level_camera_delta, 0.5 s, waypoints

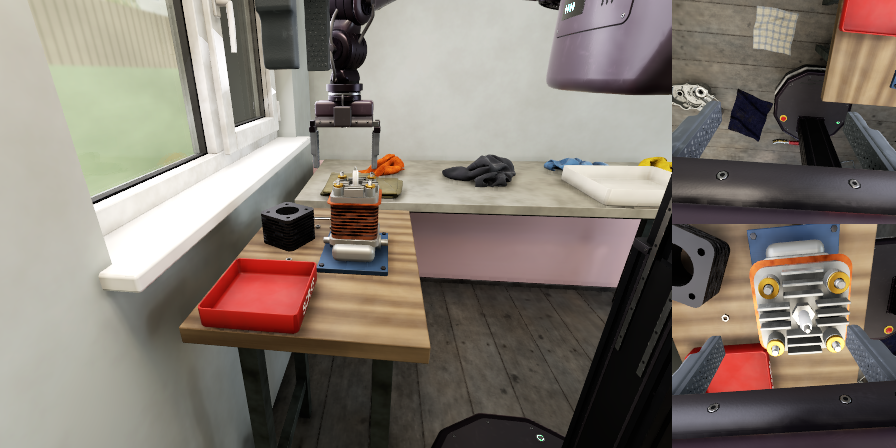R 15 166 707, -1 100 0, 99 1 -13, 110. L -24 -16 291, 0 100 0, 14 0 99, 110. Base. Camera 383, -1 40 92, 100 2 0

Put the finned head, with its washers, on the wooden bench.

R523559506500500500500 L499500500 B500500500
